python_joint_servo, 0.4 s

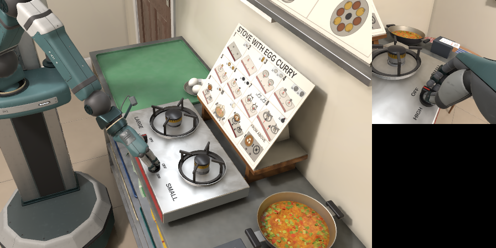R joints -33 33 106 -10 36, 582 381 98, 6 47 -88, 99 8 12, 10, tips 14 34 124, 21 59 125, 4 58 125. Torso joints 611. Base. Camera 1350 174 887, -72 29 -63, 37 93 0
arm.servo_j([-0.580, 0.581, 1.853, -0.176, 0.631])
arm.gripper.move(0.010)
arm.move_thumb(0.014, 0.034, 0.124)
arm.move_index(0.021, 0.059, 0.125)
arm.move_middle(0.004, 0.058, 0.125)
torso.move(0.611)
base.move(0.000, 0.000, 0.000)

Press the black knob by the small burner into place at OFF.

arm.servo_j([-0.580, 0.579, 1.853, -0.176, 0.631])
arm.gripper.move(0.015)
arm.move_thumb(0.015, 0.031, 0.124)
arm.move_index(0.021, 0.063, 0.125)
arm.move_middle(0.004, 0.061, 0.125)
